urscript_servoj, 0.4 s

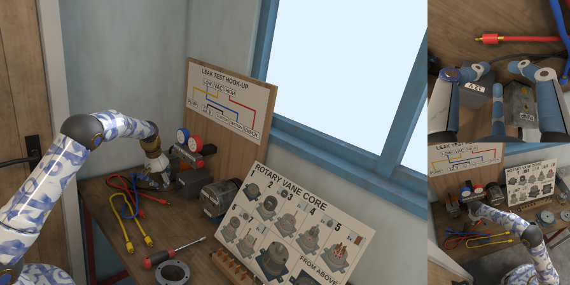R joints -3 38 18 79 -21 49 -50, 655 140 878, 30 0 -95, 20 98 6, 37, tips 0 -24 146, 22 12 146, -26 13 147. Torso joints 417. Base. Camera -36 -638 1536, 72 56 -41, 65 -75 10
servoj([-0.0595, 0.6627, 0.3186, 1.3771, -0.3713, 0.8560, -0.8717])
rq_move(189)
set_thumb([0.000, -0.024, 0.146])
set_index([0.022, 0.012, 0.146])
set_middle([-0.026, 0.013, 0.147])
set_torso([0.417])
set_base([0.000, 0.000, 0.0000])

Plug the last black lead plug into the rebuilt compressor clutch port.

servoj([-0.2486, 0.9290, 0.2491, 0.8681, -0.2669, 1.2653, -0.4997])
rq_move(196)
set_thumb([0.000, -0.025, 0.146])
set_middle([-0.021, 0.012, 0.146])
